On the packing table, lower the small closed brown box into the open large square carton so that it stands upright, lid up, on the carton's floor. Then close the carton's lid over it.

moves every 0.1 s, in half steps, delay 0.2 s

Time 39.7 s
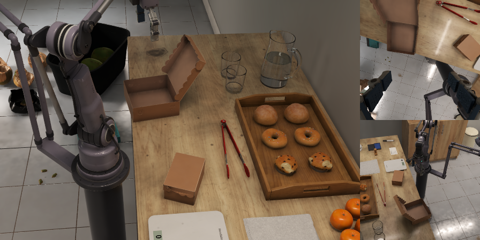C540 R486665543502600504541503409106

hold
R504506495500506500500
R510516486500514500500
R515524475501524497500
R519532470499530496500
R522536468499534496500
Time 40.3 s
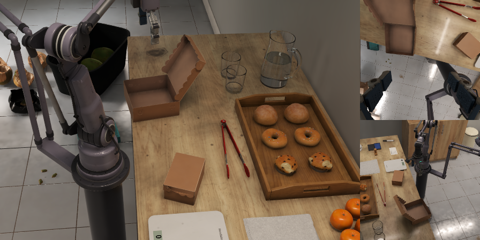C540 R487668541503600504531503405106

R524538464501536497500
R525540461501538497500
R523540463499538496500
R524538464497536495500
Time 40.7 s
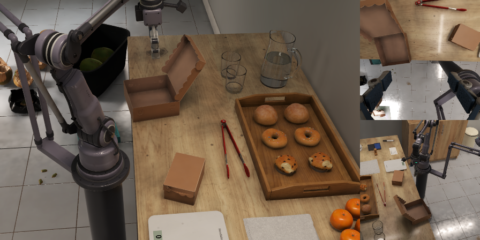C540 R493677533507600503504503400106

R524538464497536495500
R523540463498538497500
R523540463498538497500
R523538463498536497500
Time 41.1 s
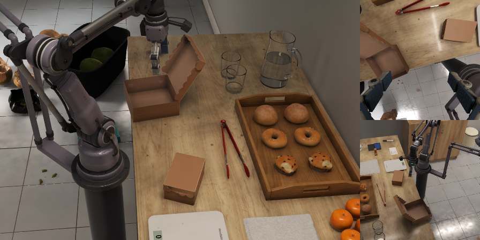C540 R498685525510599499476502403106

R524538464497536495500
R524538464497538495500
R523538463497538495500
R523538463496536498500
